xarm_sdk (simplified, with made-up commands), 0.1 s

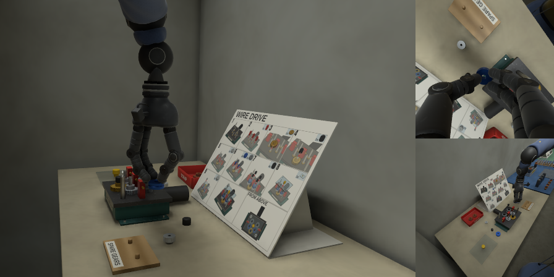R 580 -278 128, 1 0 -100, -62 78 0, 12, tips 0 -18 176, 15 16 178, -15 16 178. Camera 340 -1029 323, 44 89 -14, 90 -44 3
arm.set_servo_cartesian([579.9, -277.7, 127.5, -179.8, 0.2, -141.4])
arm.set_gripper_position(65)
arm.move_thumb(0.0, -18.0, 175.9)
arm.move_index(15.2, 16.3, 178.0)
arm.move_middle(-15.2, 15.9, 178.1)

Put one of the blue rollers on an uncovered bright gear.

arm.set_servo_cartesian([570.5, -245.6, 166.2, -179.9, -0.3, -141.9])
arm.set_gripper_position(0)
arm.move_thumb(0.0, -5.0, 170.3)
arm.move_index(15.2, 4.5, 173.4)
arm.move_middle(-15.2, 4.2, 173.5)
